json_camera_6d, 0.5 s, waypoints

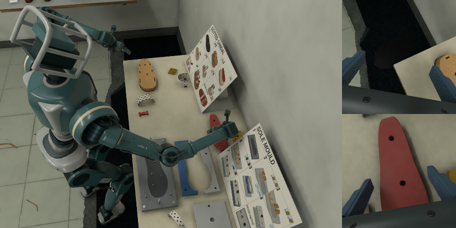R 243 90 1463, -9 9 99, 99 -9 10, 92. L -305 -392 1716, 23 7 97, 89 38 -24, 110. Base. Camera 1251, 2 -60 -80
{"right": {"position": [0.243, 0.090, 1.463], "rotation": [-0.102, -0.991, 0.082, 0.990, -0.093, 0.102], "gripper": 0.092}, "left": {"position": [-0.305, -0.392, 1.716], "rotation": [0.384, -0.923, -0.025, 0.893, 0.378, -0.243], "gripper": 0.110}, "base": [0.000, 0.000, 0.000]}

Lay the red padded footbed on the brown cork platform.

{"right": {"position": [0.243, 0.090, 1.464], "rotation": [-0.103, -0.991, 0.083, 0.990, -0.094, 0.101], "gripper": 0.065}, "left": {"position": [-0.305, -0.392, 1.716], "rotation": [0.383, -0.923, -0.025, 0.893, 0.378, -0.243], "gripper": 0.110}, "base": [0.000, 0.000, 0.000]}
